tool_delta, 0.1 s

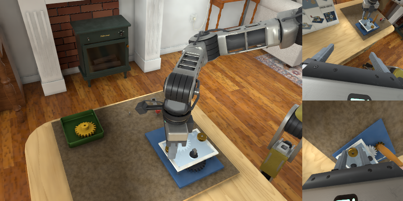R 77 531 433, 0 100 0, -5 0 100, 36. L 455 345 250, -73 67 16, 25 4 97, 110. Base. Camera 601, 3 64 77, 100 -4 0

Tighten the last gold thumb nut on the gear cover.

R500500500500500447500 L500500500 B500500500
